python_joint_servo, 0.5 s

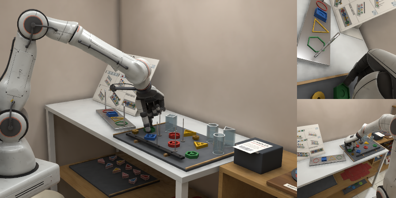R joints 43 9 112 32 50 -111, 533 -292 832, 6 -16 -98, 93 37 -1, 23, tips 21 35 177, 22 98 179, 9 61 105, -14 57 94, -30 56 84. Torso joints 340. Base. Camera -880 -1125 1350, 84 49 -24, 51 -86 0
arm.servo_j([0.752, 0.162, 1.953, 0.559, 0.872, -1.941])
arm.gripper.move(0.023)
arm.move_thumb(0.021, 0.035, 0.177)
arm.move_index(0.022, 0.098, 0.179)
arm.move_middle(0.009, 0.061, 0.105)
arm.move_ring(-0.014, 0.057, 0.094)
arm.move_little(-0.030, 0.056, 0.084)
torso.move(0.340)
base.move(0.000, 0.000, 0.000)

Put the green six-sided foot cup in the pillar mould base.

arm.servo_j([0.753, 0.156, 1.943, 0.543, 0.886, -1.930])
arm.gripper.move(0.008)
arm.move_thumb(0.021, 0.040, 0.175)
arm.move_index(0.022, 0.091, 0.177)
arm.move_middle(0.009, 0.062, 0.096)
arm.move_ring(-0.014, 0.057, 0.086)
arm.move_little(-0.029, 0.057, 0.079)
